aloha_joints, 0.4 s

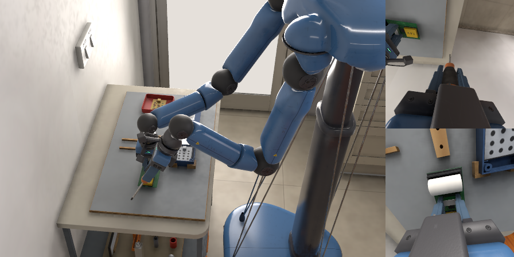R joints -29 32 52 0 -84 124, 549 43 46, 0 0 -100, -100 9 0, 29. L joints 6 6 123 0 -100 167, 530 262 247, 48 5 -88, 10 99 11, 33. Torso joints 766. Base. Camera 376 1392 1468, 1 -74 -67, -100 -1 0
[0.102, 0.102, 2.149, 0.001, -1.750, 2.907, 0.35, -0.505, 0.558, 0.903, -0.003, -1.458, 2.166, 0.31, 0.766, 0.000, 0.000, 0.000]

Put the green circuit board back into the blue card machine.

[0.101, 0.101, 2.151, -0.001, -1.750, 2.908, 0.00, -0.480, 0.423, 1.243, -0.003, -1.665, 2.140, 0.00, 0.766, 0.000, 0.000, 0.000]
